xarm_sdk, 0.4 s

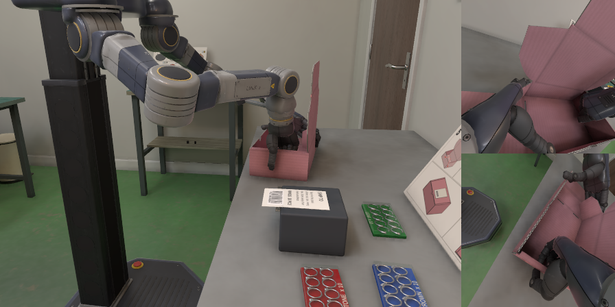R 481 -126 816, -5 -40 -91, 14 90 -40, 2, tips 19 32 107, 20 53 100, 6 45 63, -10 43 55, -22 42 51. L 521 80 853, -14 -86 -49, -99 8 14, 96, tips 24 37 106, 21 -130 107, 4 -130 108, -13 -131 105, -31 -125 83. Base. Camera 509 -1001 1158, -15 94 -32, 99 16 -1
right.set_servo_cartesian([481.4, -126.3, 816.1, -156.2, 0.4, 171.5])
right.set_gripper_position(14)
right.move_thumb(18.7, 32.2, 107.2)
right.move_index(20.2, 52.6, 99.7)
right.move_middle(6.1, 45.0, 62.8)
right.move_ring(-10.0, 43.4, 55.3)
right.move_little(-22.3, 41.5, 51.0)
left.set_servo_cartesian([520.9, 79.6, 853.0, 164.0, -59.2, -80.6])
left.set_gripper_position(850)
left.move_thumb(23.5, 37.1, 106.0)
left.move_index(21.1, -129.9, 107.1)
left.move_middle(4.0, -130.3, 108.1)
left.move_ring(-12.8, -130.7, 104.6)
left.move_little(-30.8, -125.0, 83.4)
base.move(0.0, 0.0, 0.0)

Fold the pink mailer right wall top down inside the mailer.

right.set_servo_cartesian([480.2, -127.6, 796.8, -161.7, 0.1, 171.5])
right.set_gripper_position(0)
right.move_thumb(19.7, 50.2, 96.2)
right.move_index(20.5, 46.9, 101.6)
right.move_middle(6.3, 45.1, 63.5)
right.move_ring(-10.1, 43.3, 55.5)
right.move_little(-21.6, 41.7, 51.9)
left.set_servo_cartesian([518.6, 76.7, 840.1, 168.6, -59.4, -84.9])
left.move_thumb(-0.5, 26.3, 111.8)
left.move_index(20.2, -125.2, 109.5)
left.move_middle(4.6, -126.5, 110.1)
left.move_little(-31.2, -125.9, 82.8)
base.move(0.1, 0.1, 0.0)
